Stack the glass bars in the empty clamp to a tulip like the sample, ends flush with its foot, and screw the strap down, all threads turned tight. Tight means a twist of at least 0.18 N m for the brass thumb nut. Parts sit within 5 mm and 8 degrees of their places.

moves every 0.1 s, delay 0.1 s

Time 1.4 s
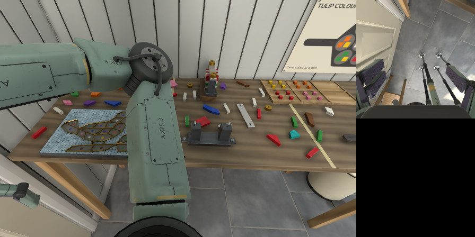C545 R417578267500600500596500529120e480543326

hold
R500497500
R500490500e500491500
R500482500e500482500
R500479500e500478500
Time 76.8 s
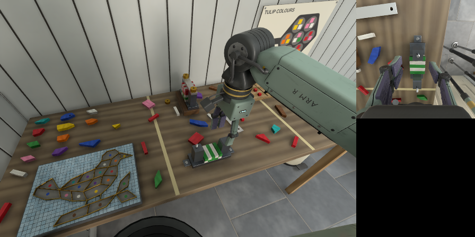C545 R532590326500600500531500405056e578551251

R499506551500492500500
R499512555500492500500
R500512553500492500500
R500512551501492500500
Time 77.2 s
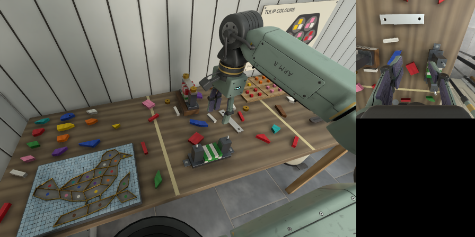C545 R532589345500600499540499408056e574550269

R500511543501493499500
R500509531501495499500
R500505518
hold
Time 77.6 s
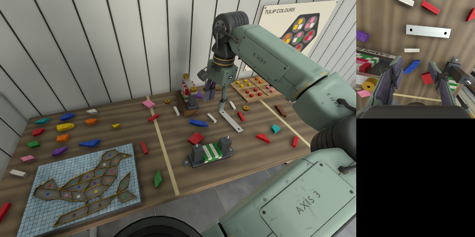C545 R532594364500600499549499413056e568553285

hold
hold
R500503500502500497503
R500509500504500494503
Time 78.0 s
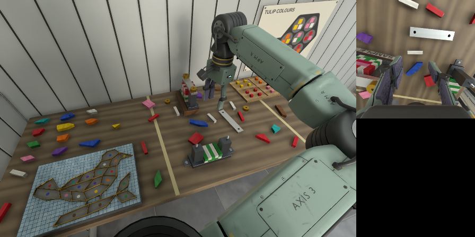C545 R532594365500600500549500413056e568553285

R500522499504500494503
R501534499502500496500
R500540500
R500536500
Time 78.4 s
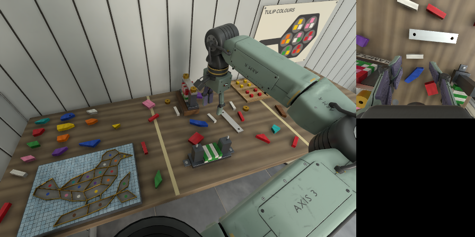C545 R532602365507600504549500413059e570555284

R500526500
R500516500
R500508500
hold
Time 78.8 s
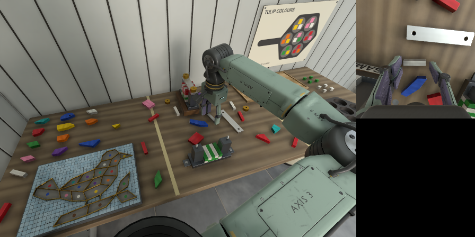C545 R532614365508600504549499413059e571560284

hold
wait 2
R500500500500500500485
hold
hold
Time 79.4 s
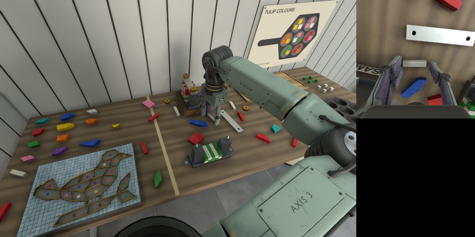C545 R532615365508600504549500413058e571561283

hold
hold
hold
R500500500500500500493
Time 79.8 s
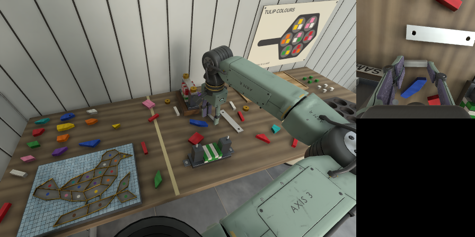C545 R532615365508600504549500413049e571561283

R500500500500500500504
hold
hold
R500496500
R500490500
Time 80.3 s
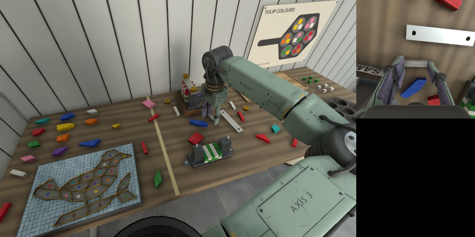C545 R532615365508600504549500413049e571561283

R500479498
R499467494500501500500
R499463484500502500500
R498466471500504500500
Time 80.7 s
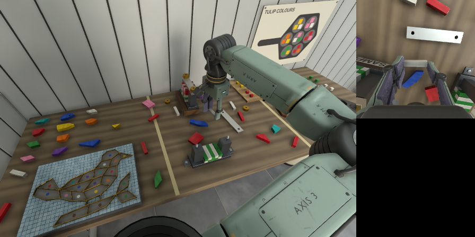C545 R532602362508600504548500412049e571555281

R498470462500506500500
R498473458499506500500
R497478456499506500500
R497484454499507500500
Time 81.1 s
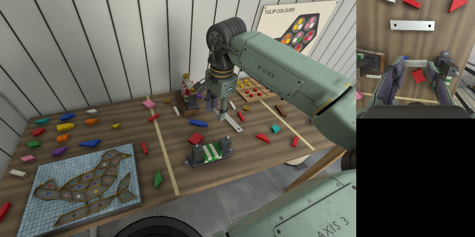C545 R531591345508600504541501409049e574548268

R497489452499507500500
R497495454499507501500
R498499460499506501500
R499500472499505501500e502498476
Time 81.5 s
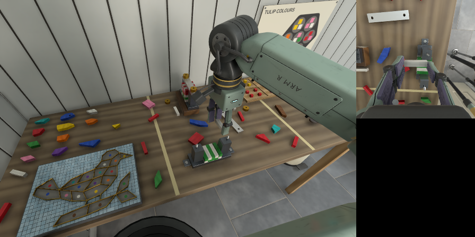C545 R529588328509600504532501405049e576547257

R499500484
R499500494499501500500
hold
hold
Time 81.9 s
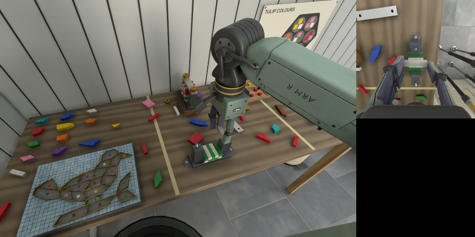C545 R529587322508600503529500404049e577546250

R499509500
R499518499
R499529500
R500536500
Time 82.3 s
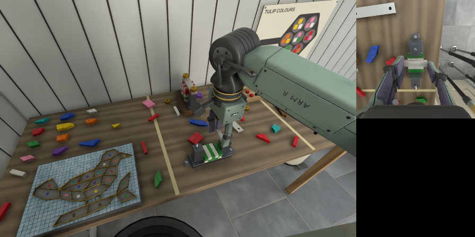C545 R529594322508600502529500404049e578549250

R499533500
R500522500
R501512500
R502505500
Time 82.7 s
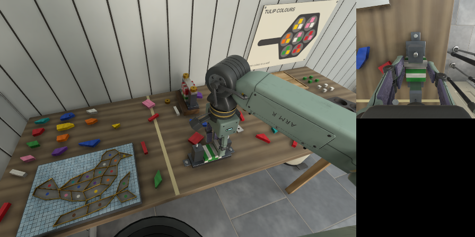C545 R529605322508600502529500404049e579554250

hold
R501501500
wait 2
R501501500500500500510
hold
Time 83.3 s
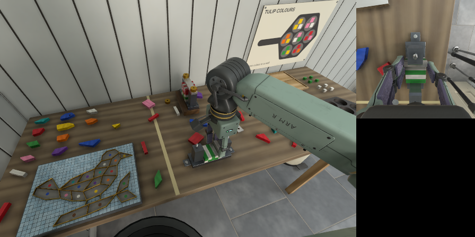C545 R529605322508600502529500404049e579554250

hold
hold
hold
hold
R500496500
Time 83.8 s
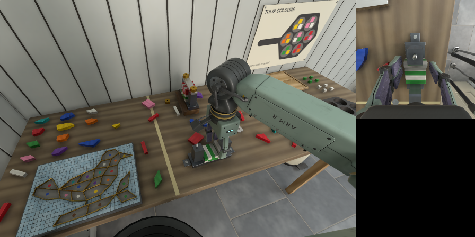C545 R529605322508600502529500404059e579554250

R500490500
R500478500
R500464500
R497459503500505500503
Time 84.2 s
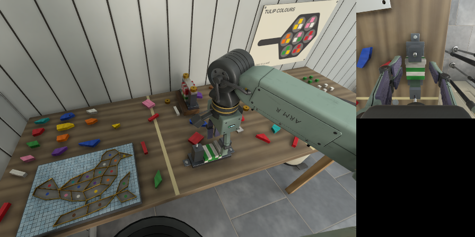C545 R529596322508600503529500404059e578550250

R493464508500513501503
R489477512499522502500
R487492515499528503500e492486519
R485502517500531503500e495497523
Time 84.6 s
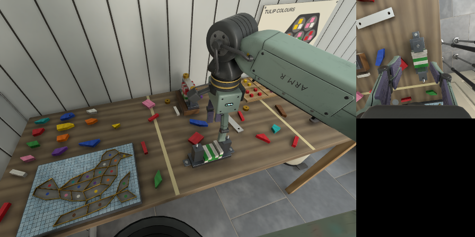C545 R525586326506600500502500400062e574542255

R484505518501532502500e494495521
R484508518501532502500e495500521
R485510518501533503500e498507521
R486521516501530503500e499509517
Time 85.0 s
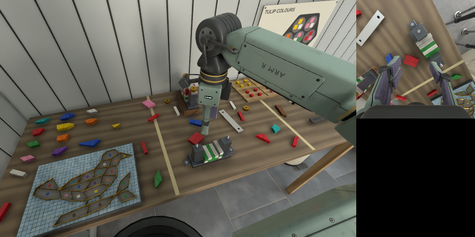C545 R519589334502600498456499410062e573543265

R489533513502524502500e500508511
R492536508502517501500
R495528505501511501500
R497516503
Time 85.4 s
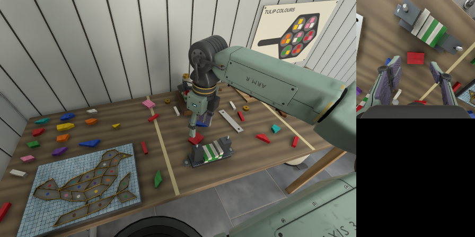C545 R515601338500600500434500424062e573545268

R499506501501502500500
R500501500
hold
hold
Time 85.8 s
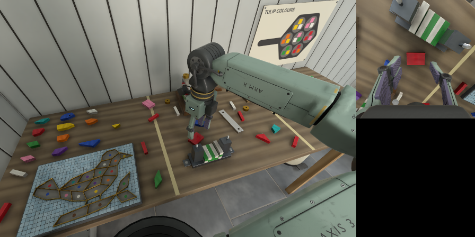C545 R515604338500600500432500427062e573546269

R499505500500500500494
R499511499
R499519499
R499524499
R499522500
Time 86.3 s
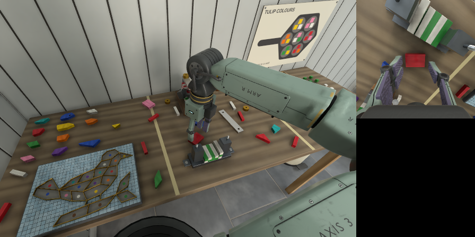C545 R514610338500600500432500427056e574549270

R500514500
R500506500
hold
hold
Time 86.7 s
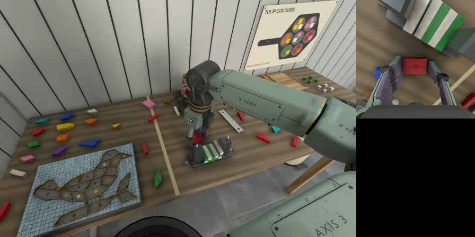C545 R514615338500600500432500427056e574551270

R500500500500500500488
hold
hold
R500501500
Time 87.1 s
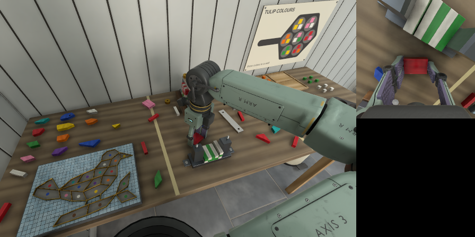C545 R514615338500600500432500427050e574551270

hold
R500501500500500500493
R500501500500500500504
hold
